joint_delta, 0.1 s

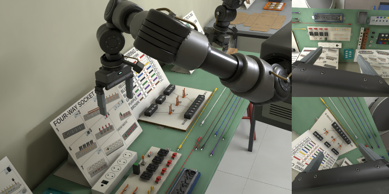R joints 119 42 -121 114 -59 5 85, 538 -267 299, 23 14 -96, -95 25 -19, 110. L joints 150 52 -142 103 -83 32 127, 450 471 429, 0 0 -100, 0 100 0, 110. Torso joints 800. Base. Camera -252 1170 998, 56 -67 -49, -78 -62 -5

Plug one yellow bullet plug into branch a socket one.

R464506502505550436306500 L501500500499499501499500 B500500500
